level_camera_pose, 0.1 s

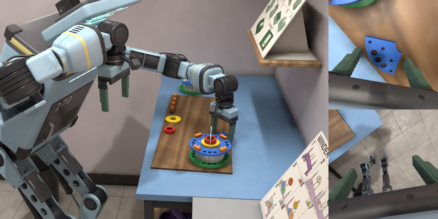R -147 527 1210, 0 100 0, -42 0 -91, 110. L 234 807 1524, 0 100 2, -61 -1 79, 84. Base. Camera 841, 0 42 91, 100 0 0
R463632553500600500458500409110 L559702631500600502439499579084 B500500500

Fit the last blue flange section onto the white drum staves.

L559703631
